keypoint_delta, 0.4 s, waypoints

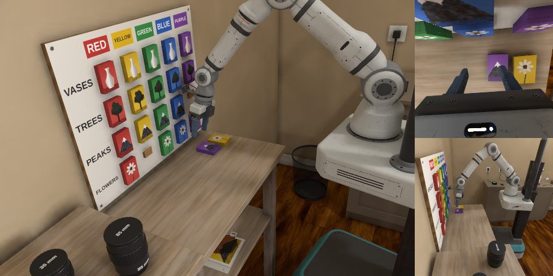R -83 574 1130, -21 98 1, 50 10 86, 63. Camera 1436, -4 47 88, 100 9 0

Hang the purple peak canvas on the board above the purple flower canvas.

R493541526549514498554498496
